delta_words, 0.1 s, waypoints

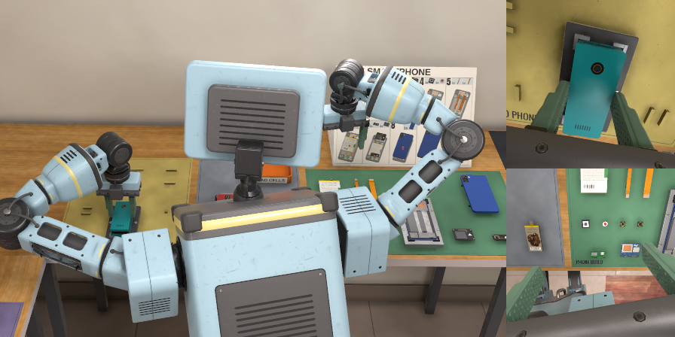R 244 1126 1525, 0 100 0, 97 0 24, 110. L -324 1319 1475, 1 100 -1, 100 -1 -2, 48. Base. Camera 1370, 1 62 79, 100 -2 0

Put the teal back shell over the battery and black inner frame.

R right 0 L right 1 down 8 away 1 tipaway 0 open 5 B500500500
